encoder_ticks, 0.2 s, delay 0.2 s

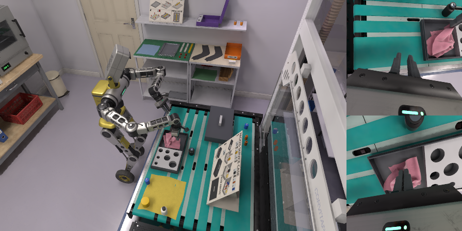R joints 88 30 -81 59 -97 93 31, 591 -236 82, 6 0 -100, -4 -100 0, 2. L joints 90 21 -85 111 -122 84 73, 470 -14 126, 56 -17 -81, -30 -95 0, 18. Torso joints 414. Base. Camera 826 -1231 1370, -18 68 -71, 98 21 -4
3053,2393,1121,2724,942,3103,2399,2,3074,2286,1082,3314,655,3005,2881,18,414,0,0,2048

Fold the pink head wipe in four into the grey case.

3067,2472,1131,2766,942,3107,2362,0,3074,2285,1082,3314,655,3006,2882,18,414,0,0,2048
